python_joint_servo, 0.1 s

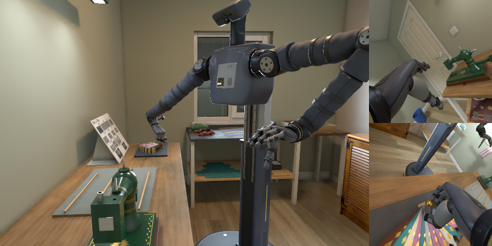R joints 33 43 115 40 -61 -108 162, 127 -653 53, 0 0 -100, -17 99 0, 8, tips 18 31 106, 18 62 108, 7 45 63, -10 43 56, -22 42 51. L joints -14 98 -65 132 -77 -77 145, 337 379 252, 72 0 -70, -70 0 -72, 96, tips 15 12 123, 21 -106 124, 4 -106 125, -13 -107 122, -28 -104 102. Torso joints 810. Base. Camera 900 829 459, -54 -83 -16, -83 55 -1
right.servo_j([0.569, 0.744, 2.010, 0.697, -1.067, -1.890, 2.828])
right.gripper.move(0.008)
right.move_thumb(0.018, 0.031, 0.106)
right.move_index(0.018, 0.062, 0.108)
right.move_middle(0.007, 0.045, 0.063)
right.move_ring(-0.010, 0.043, 0.056)
right.move_little(-0.022, 0.042, 0.051)
left.servo_j([-0.241, 1.715, -1.140, 2.308, -1.343, -1.352, 2.525])
left.gripper.move(0.096)
left.move_thumb(0.015, 0.012, 0.123)
left.move_index(0.021, -0.106, 0.124)
left.move_middle(0.004, -0.106, 0.125)
left.move_ring(-0.013, -0.107, 0.122)
left.move_little(-0.028, -0.104, 0.102)
torso.move(0.810)
base.move(0.000, 0.000, 0.000)

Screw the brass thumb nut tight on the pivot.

right.servo_j([0.567, 0.744, 2.011, 0.695, -1.066, -1.889, 2.825])
right.gripper.move(0.006)
right.move_middle(0.007, 0.044, 0.063)
right.move_little(-0.022, 0.042, 0.050)
